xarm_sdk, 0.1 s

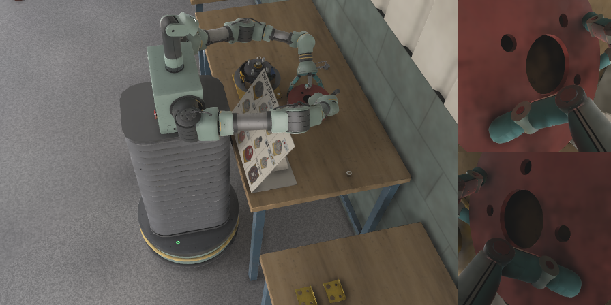R 615 44 61, 7 73 -68, -5 -68 -73, 130, tips 0 29 101, 77 51 139, -82 55 135. L 618 96 61, -5 -73 -69, -5 -68 73, 128, tips 0 -28 102, 77 -50 138, -81 -53 137. Base. Camera -30 -1243 1518, 12 59 -80, 98 -20 0
right.set_servo_cartesian([615.5, 43.7, 61.0, -133.1, -0.4, -4.8])
right.set_gripper_position(777)
right.move_thumb(0.0, 28.6, 101.4)
right.move_index(76.8, 50.7, 139.0)
right.move_middle(-81.5, 54.8, 135.5)
left.set_servo_cartesian([618.0, 96.1, 60.8, 133.3, -0.1, -3.7])
left.set_gripper_position(768)
left.move_thumb(0.0, -27.8, 102.1)
left.move_index(77.3, -50.5, 137.8)
left.move_middle(-80.7, -53.0, 137.0)
base.move(0.0, 0.0, 0.0)

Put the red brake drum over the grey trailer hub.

right.set_servo_cartesian([612.9, 67.0, 67.8, -130.0, -0.1, -4.7])
right.set_gripper_position(696)
right.move_thumb(0.0, 27.6, 106.4)
right.move_index(55.4, 30.1, 148.5)
right.move_middle(-56.3, 31.3, 148.0)
left.set_servo_cartesian([612.9, 69.5, 67.6, 129.8, -0.1, -4.8])
left.set_gripper_position(689)
left.move_thumb(0.0, -27.8, 102.5)
left.move_index(54.9, -28.4, 147.7)
left.move_middle(-54.4, -29.1, 149.5)
